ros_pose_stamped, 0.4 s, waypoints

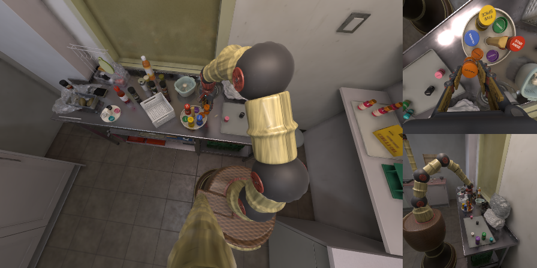R 517 308 151, 0 -1 -100, 35 94 -1, 40. Base. Camera 31 211 927, 34 10 -93, 27 -96 0
pose: {position: {x: 0.5169, y: 0.3080, z: 0.1510}, orientation: {x: -0.178, y: -0.984, z: 0.007, w: 0.000}}
gripper: {position: 0.0402}
base: {forward: 0.0000, left: 0.0000, turn_left: 0.000}

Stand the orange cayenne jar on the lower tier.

pose: {position: {x: 0.5156, y: 0.3416, z: 0.1270}, orientation: {x: -0.179, y: -0.984, z: 0.002, w: 0.000}}
gripper: {position: 0.0344}
